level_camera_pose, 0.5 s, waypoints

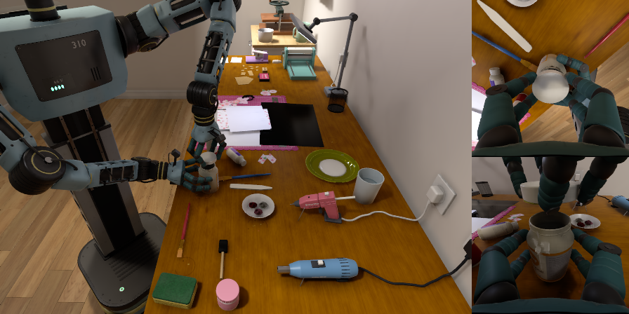R -102 651 736, 98 21 7, 7 0 -100, 60, tips 19 -38 131, 19 38 131, -19 38 131, -19 -38 131. L -96 573 736, 0 100 0, -77 0 -63, 39, tips 19 28 130, 19 -27 130, -19 -26 131, -19 27 130. Camera 711, -1 61 79, 100 1 0
R475663434598521507507500400060t500500500i500500500m500500500r500500500 L476643434500600500423500437039t500500500i500500500m500500500r500500500

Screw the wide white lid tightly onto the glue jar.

R475663434598521506506500400042t500525494i500462488m500461488r500538488 L476643434500600500423500437025t500486497i501521493m501520493r501480493
